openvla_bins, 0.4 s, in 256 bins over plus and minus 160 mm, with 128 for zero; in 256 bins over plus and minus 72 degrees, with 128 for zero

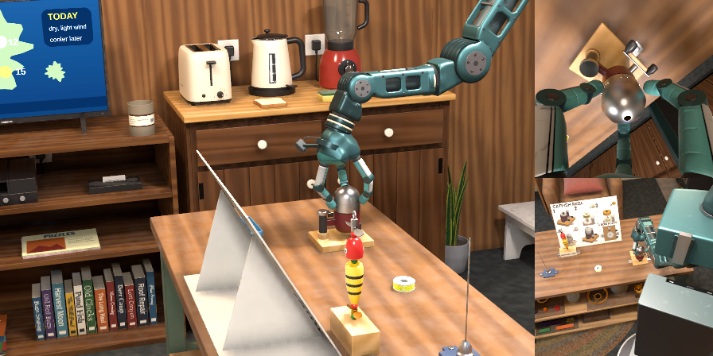R 174 41 1898, 20 91 37, 85 -34 39, 60, tips 0 -39 152, 33 19 153, -33 19 153. Base. Camera 697, -3 -96 -29

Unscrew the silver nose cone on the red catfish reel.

128 128 128 128 128 128 66 128 136 127 117 123 125 138 122 125 128 128 128
